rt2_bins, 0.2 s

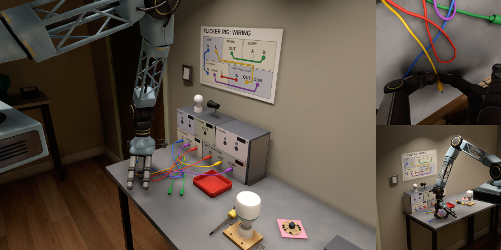R 572 50 5, -12 -9 -99, -78 -61 15, 4, tips 0 -15 157, 30 122 159, 0 12 160, -30 122 159. Base. Camera -19 -688 620, 71 59 -38, 64 -77 -1

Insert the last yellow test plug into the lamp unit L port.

0 128 128 133 128 128 128 255 128 128 128 128 124 130 128 127 127 128 128 128 128 128 128
